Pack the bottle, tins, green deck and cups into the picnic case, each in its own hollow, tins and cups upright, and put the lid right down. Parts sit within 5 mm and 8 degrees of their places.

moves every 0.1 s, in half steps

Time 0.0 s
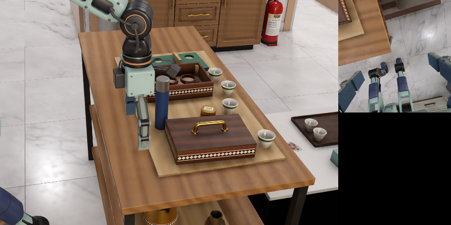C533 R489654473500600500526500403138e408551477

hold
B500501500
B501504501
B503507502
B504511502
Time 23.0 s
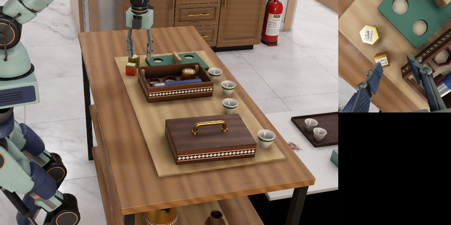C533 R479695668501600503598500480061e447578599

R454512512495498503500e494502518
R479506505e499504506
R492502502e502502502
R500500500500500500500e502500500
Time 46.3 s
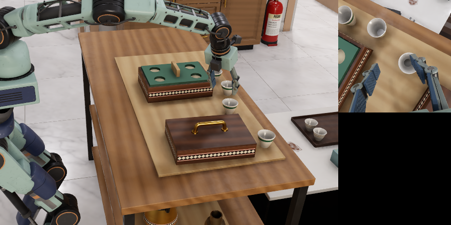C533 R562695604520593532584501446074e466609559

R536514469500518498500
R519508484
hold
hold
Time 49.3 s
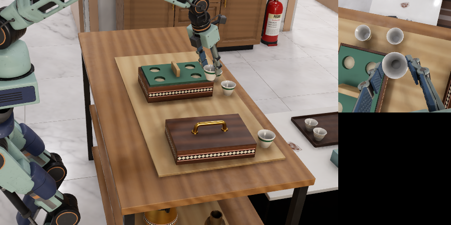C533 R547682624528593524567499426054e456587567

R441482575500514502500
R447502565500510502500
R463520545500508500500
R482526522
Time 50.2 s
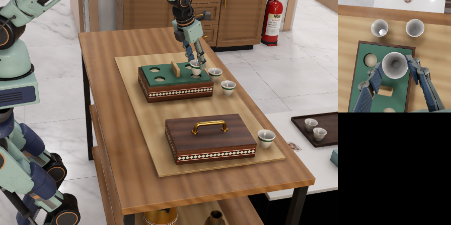C533 R537685637529593522561500421054e452580578

hold
hold
R502506500
R502512500
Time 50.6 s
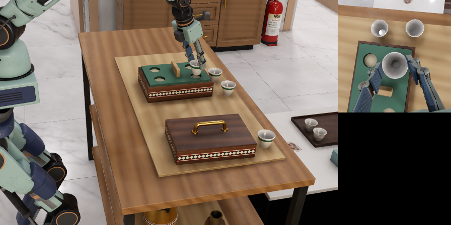C533 R537686637530593522561499421054e452579578

R500516502
R498518502
R500516500
R500514500
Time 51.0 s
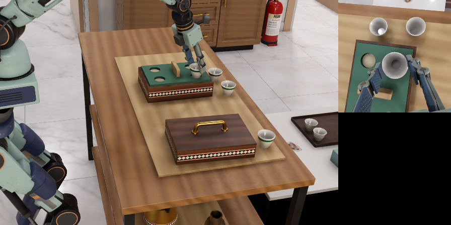C533 R537690637530593522561499421054e453581578

R500508500
hold
hold
R500502500498500500520
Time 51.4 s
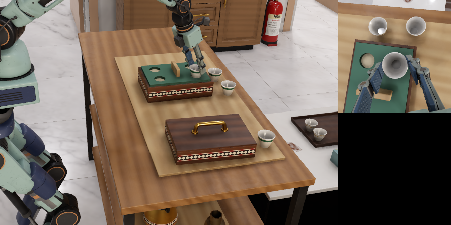C533 R537690637530593522561499421054e453581579

hold
R500500500
hold
hold
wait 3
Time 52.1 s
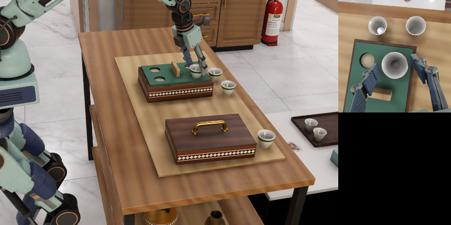C533 R537691637530593521561499421074e453581579

R500480500
R502456500500502500500
R510438498500510500500
R524440499502516500500
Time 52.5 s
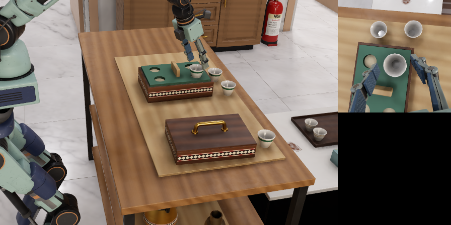C533 R538682637531593520558499419074e451578579

R547470498502520500500
R568506493500520500500
R579540495500524500500
R581558494500526500500e551580534
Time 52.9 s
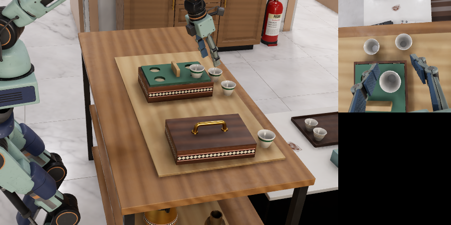C533 R551682636533593516545500411074e456586584

R577564495500526500500e548588532
R574564494500526498500
R557550498501518496500
R541534499501512496500
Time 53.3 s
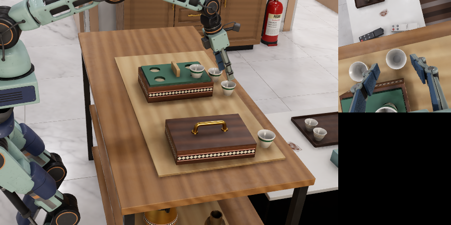C533 R566695636535593511529500404074e465604592

R522516497500506498500
hold
hold
hold
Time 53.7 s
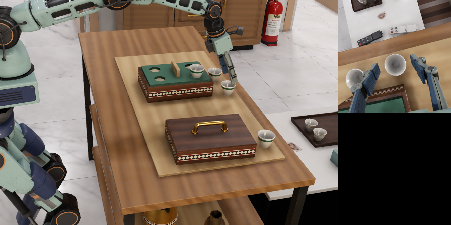C533 R568696635536593509526500403074e466608593

R500520502
R498540502500502500500
R498546502
R500536500
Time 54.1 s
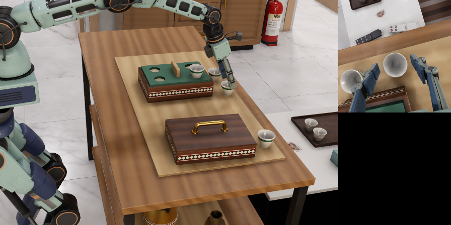C533 R568703636536593509525500403074e467611594

R500520500
hold
hold
hold
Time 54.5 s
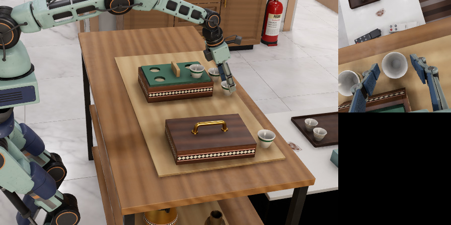C533 R568706636536593509525500403074e467613594

R500500498500500500476
hold
hold
hold
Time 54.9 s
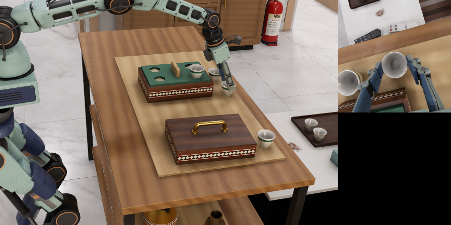C533 R568706635536593509525500403054e467612594

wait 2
R500496500500500500495
R500482500500502500500
R500464502500506500500
R495440505500514500500
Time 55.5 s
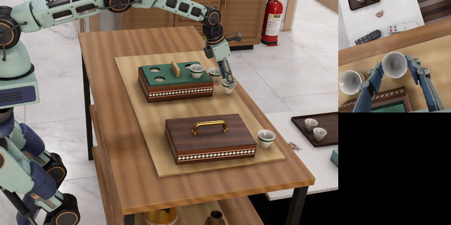C533 R568702635536593508523500403054e467610594

R488420509500522500500
R471410517500526500500
R456418524498528500500
R442432533498528500500
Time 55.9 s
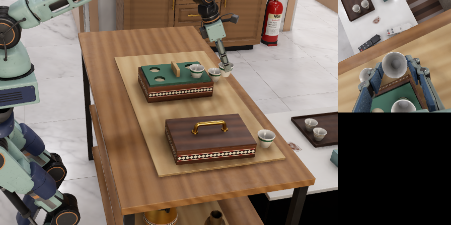C533 R562684639538593502505500400054e460597599

R429444540500530500500
R422462544500528500500
R419474549498528502500e455458537
R419492549498528502500e461472537
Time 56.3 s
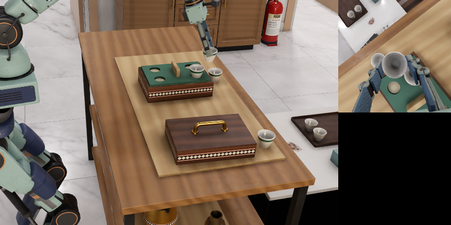C533 R546675648537593494484500401054e450584607

R422510546500528500500
R438534536500526500500
R458550524500522502500
R480548513500514502500
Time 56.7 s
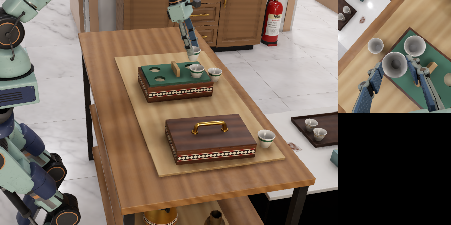C533 R532681656535593486465500406054e444583615

R493530504500508500500
R498514500
hold
hold
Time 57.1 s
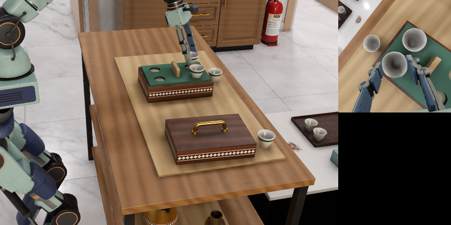C533 R531686657535593485461500408054e445584617

hold
R500504502
R499512504
R498516502
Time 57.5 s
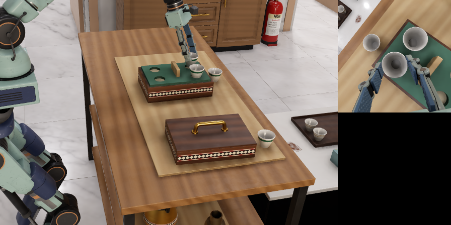C533 R531687657534593485462500408054e445585618

R500516500
R500516500
R500514500
R500508500
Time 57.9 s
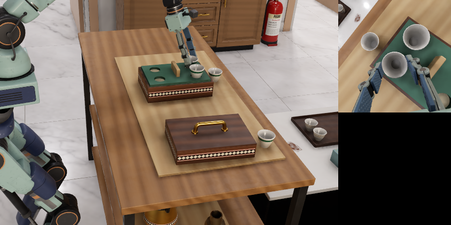C533 R531690657535593485462500408054e445586619

R500502500
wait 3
R500502500500500502520
hold
hold
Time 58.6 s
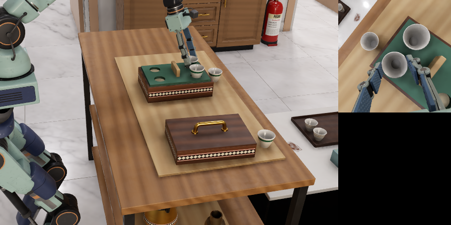C533 R531691657534593485462499408060e446587618

hold
hold
hold
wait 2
R500480500
